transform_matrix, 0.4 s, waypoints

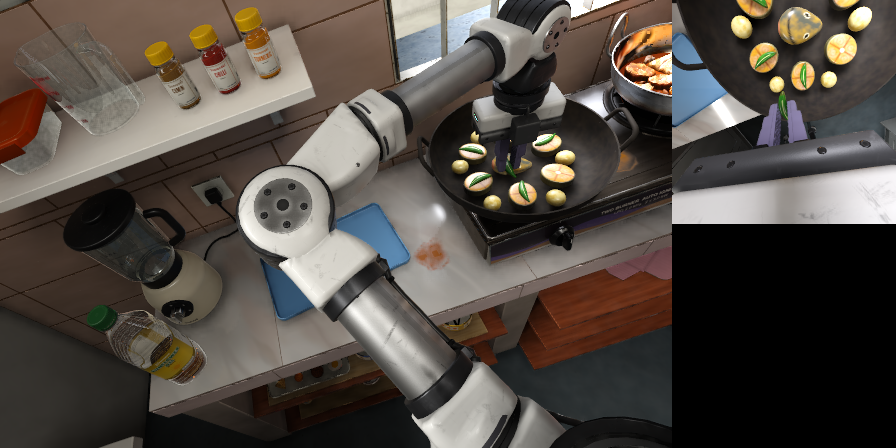R 678 -177 890, -1 0 -100, -19 -98 0, 11. Base. Camera 288 102 1382, 62 3 -78, -25 -94 -24
matrix: 0.981 -0.195 -0.005 0.678 -0.195 -0.981 0.002 -0.177 -0.005 -0.001 -1.000 0.890; gripper: 0.011
base: 0.000 0.000 0.000

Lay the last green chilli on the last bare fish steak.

matrix: 0.966 0.257 0.000 0.691 0.257 -0.966 0.004 -0.241 0.001 -0.004 -1.000 0.871; gripper: 0.009
